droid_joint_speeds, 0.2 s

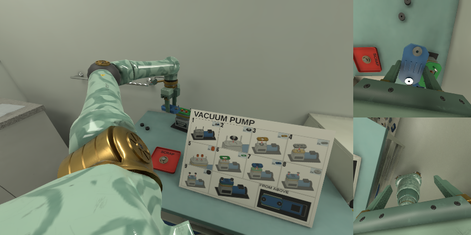R joints 119 39 -105 111 -107 100 -141, 448 -157 1022, 0 0 -100, 0 -100 0, 110. L joints 37 103 -36 79 134 -103 -40, 335 672 1007, -1 1 -100, 80 60 0, 56. Torso joints 298. Base. Head 67 33. Camera 117 82 1354, 33 77 -55, 92 -39 0

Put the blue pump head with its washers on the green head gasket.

[0.00, 0.00, 0.00, 0.00, 0.00, 0.00, 0.00, 0.00, -0.17, -0.18, 0.50, 0.12, -0.05, -0.34, 0.46, 0.57, 0.000, 0.000, 0.000, 0.00, 0.00, 0.00]
